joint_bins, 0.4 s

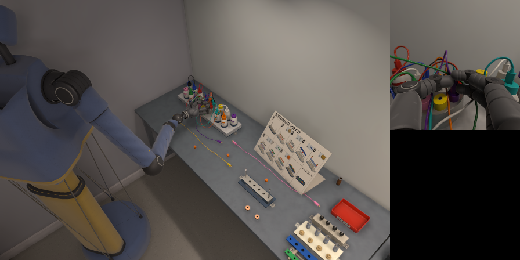R joints -6 31 -12 91 48 -18 120, 739 -677 130, 77 -63 -6, -64 -77 -3, 0, tips 0 -13 160, 15 1 160, -15 12 160. Torso joints 927. Base. Camera -763 -1083 1402, 67 24 -70, 23 -97 -10

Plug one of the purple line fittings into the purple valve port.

127 129 129 131 128 126 127 0 128 119 136 128 138 134 128 135 134 128 128 128 128
